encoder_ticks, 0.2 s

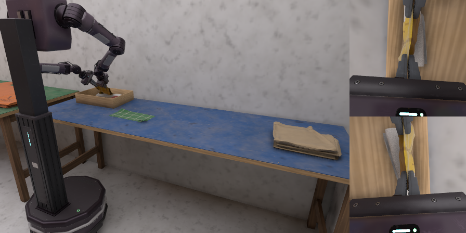R joints 57 18 -105 75 -6 -36 20, 562 46 131, 63 32 -71, 75 0 66, 3. L joints -2 8 -6 86 -23 -36 -64, 561 141 131, 64 -30 -71, -74 -1 -67, 2. Torso joints 937. Base. Camera -946 -1266 576, 85 39 -35, 41 -91 0
2694,2251,850,2905,1978,1637,2281,3,2029,2141,1975,3032,1782,1634,1319,2,937,0,0,2048

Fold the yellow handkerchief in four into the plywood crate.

2691,2256,846,2917,1986,1629,2279,5,2016,2144,1974,3043,1785,1636,1319,0,937,0,0,2048
